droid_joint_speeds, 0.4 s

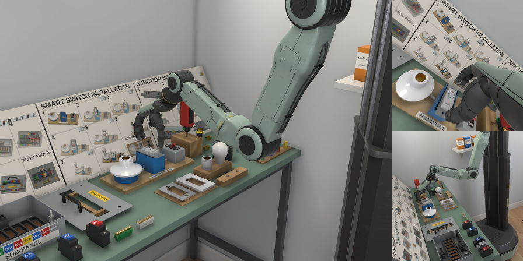R joints 36 15 99 3 -76 -5, 573 -329 930, 2 -2 -100, 85 -52 2, 81, tips 19 6 149, 31 106 150, 8 106 150, -13 48 80. Torso joints 721. Base. Camera 172 1089 1518, 16 -92 -35, -98 -17 2

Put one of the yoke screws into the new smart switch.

[0.00, 0.01, 0.01, 0.00, -0.01, 0.00, 0.30, 0.000, 0.000, 0.000, -0.001, 0.004, 0.000, -0.001, -0.010, -0.001, 0.000, 0.000, 0.000, 0.000, 0.000, 0.000, 0.000]
